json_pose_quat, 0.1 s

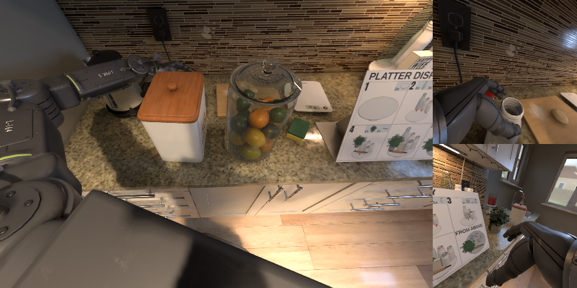R 496 -585 205, 51 17 -84, 63 -74 23, 74, tips 12 -4 105, 20 82 105, 5 83 105, -8 34 55, -18 32 50. L 651 341 131, 29 -77 -57, -94 -35 0, 60, tips 13 -5 104, 20 -78 106, 5 -77 106, -8 -34 55, -18 -32 50. Base. Head 20 55. Camera 120 24 529, 53 19 -82, 34 -94 0
{"right": {"position": [0.496, -0.585, 0.205], "rotation": [0.017, 0.891, 0.358, 0.278], "gripper": 0.074, "thumb": [0.012, -0.004, 0.105], "index": [0.020, 0.082, 0.105], "middle": [0.005, 0.083, 0.105], "ring": [-0.008, 0.034, 0.055], "little": [-0.018, 0.032, 0.050]}, "left": {"position": [0.651, 0.341, 0.131], "rotation": [0.263, 0.730, -0.504, 0.380], "gripper": 0.060, "thumb": [0.013, -0.005, 0.104], "index": [0.020, -0.078, 0.106], "middle": [0.005, -0.077, 0.106], "ring": [-0.008, -0.034, 0.055], "little": [-0.018, -0.032, 0.050]}, "base": [0.000, 0.000, 0.000], "head": [0.349, 0.967]}

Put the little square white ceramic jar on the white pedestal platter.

{"right": {"index": [0.019, 0.082, 0.105], "little": [-0.018, 0.033, 0.050]}, "left": {"position": [0.653, 0.334, 0.126], "gripper": 0.052, "thumb": [0.013, -0.010, 0.104], "index": [0.020, -0.075, 0.106], "middle": [0.005, -0.072, 0.106]}}
